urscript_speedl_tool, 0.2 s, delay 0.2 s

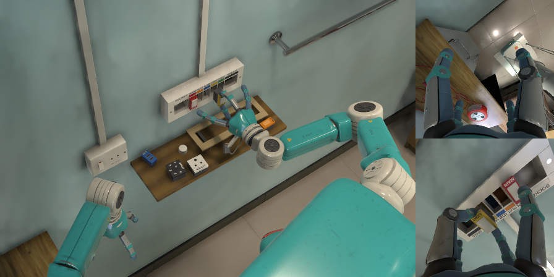R 103 1229 1010, -57 1 82, -6 -100 -3, 38, tips 0 -26 122, 76 0 122, 0 26 122, -75 0 122. L -172 1321 627, 0 100 0, 68 0 73, 126, tips 0 73 123, 73 0 123, 0 -73 123, -73 0 123. Base. Camera 1431, 4 81 58, 100 -5 0

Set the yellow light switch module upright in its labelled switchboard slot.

speedl(in_tool([-0.001, -0.001, 0.028, 0.00, 0.00, 0.00]), a=5) # right
rq_move(207) # right
set_thumb([0.000, 0.000, 0.000]) # right
set_index([0.000, 0.000, 0.000]) # right
set_middle([0.000, 0.000, 0.000]) # right
set_ring([0.000, 0.000, 0.000]) # right
speedl(in_tool([0.000, 0.000, 0.000, 0.00, 0.00, 0.00]), a=5) # left
rq_move(0) # left
set_thumb([0.000, 0.000, 0.000]) # left
set_index([0.000, 0.000, 0.000]) # left
set_middle([0.000, 0.000, 0.000]) # left
set_ring([0.000, 0.000, 0.000]) # left
set_base([0.000, 0.000, 0.00])
